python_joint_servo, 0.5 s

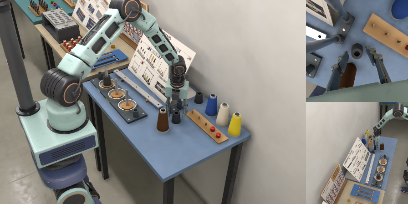R joints -22 56 -20 97 39 31 -71, 551 81 50, 6 6 -100, 74 -67 0, 60. Torso joints 438. Base. Camera -187 -1024 1151, 38 69 -62, 87 -49 0
arm.servo_j([-0.382, 0.972, -0.341, 1.699, 0.685, 0.533, -1.247])
arm.gripper.move(0.060)
torso.move(0.438)
base.move(0.000, 0.000, 0.000)

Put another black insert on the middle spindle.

arm.servo_j([-0.376, 0.983, -0.332, 1.695, 0.688, 0.522, -1.252])
arm.gripper.move(0.032)
